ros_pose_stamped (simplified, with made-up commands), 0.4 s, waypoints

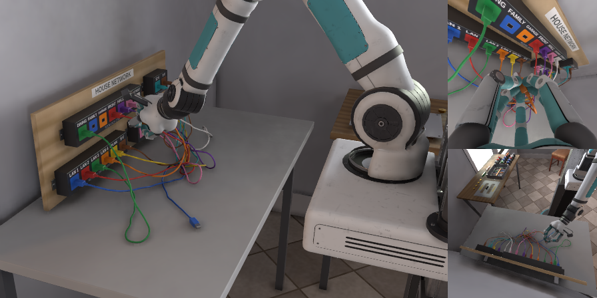R 671 -211 207, 69 -48 -54, -58 -82 -1, 13, tips 0 -15 143, 11 -3 146, 12 9 143, -11 9 144, -10 -3 145. Base. Camera 72 907 707, 29 -86 -41, -94 -33 3
pose: {position: {x: 0.6712, y: -0.2112, z: 0.2071}, orientation: {x: 0.836, y: -0.266, z: 0.459, w: 0.142}}
gripper: {position: 0.0129}
thumb: {thumb_x: 0.0000, thumb_y: -0.0148, thumb_z: 0.1434}
index: {index_x: 0.0113, index_y: -0.0028, index_z: 0.1460}
middle: {middle_x: 0.0116, middle_y: 0.0086, middle_z: 0.1435}
ring: {ring_x: -0.0112, ring_y: 0.0087, ring_z: 0.1435}
little: {little_x: -0.0103, little_y: -0.0030, little_z: 0.1453}
base: {forward: 0.0000, left: 0.0000, turn_left: 0.000}

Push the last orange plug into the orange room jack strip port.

pose: {position: {x: 0.7363, y: -0.2391, z: 0.1943}, orientation: {x: 0.699, y: -0.269, z: 0.607, w: 0.264}}
gripper: {position: 0.0251}
thumb: {thumb_x: 0.0000, thumb_y: 0.0092, thumb_z: 0.1254}
index: {index_x: -0.0337, index_y: 0.0032, index_z: 0.0990}
middle: {middle_x: -0.0264, middle_y: -0.0074, middle_z: 0.1105}
ring: {ring_x: 0.0258, ring_y: -0.0083, ring_z: 0.1115}
little: {little_x: 0.0327, little_y: -0.0029, little_z: 0.1023}
base: {forward: 0.0000, left: -0.0001, turn_left: 0.000}
